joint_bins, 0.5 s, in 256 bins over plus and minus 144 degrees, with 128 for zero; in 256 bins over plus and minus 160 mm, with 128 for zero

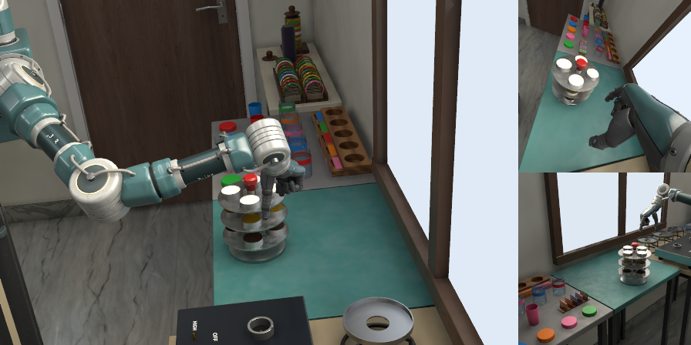R joints 37 62 -18 69 96 -87 -53, 524 -434 1027, -10 10 -99, 67 75 1, 55, tips 15 -1 124, 16 95 125, 6 44 74, -10 41 65, -21 39 59. Torso joints 784. Base. Camera 125 -1631 1745, 26 85 -46, 94 -34 -9

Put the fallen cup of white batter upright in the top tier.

done
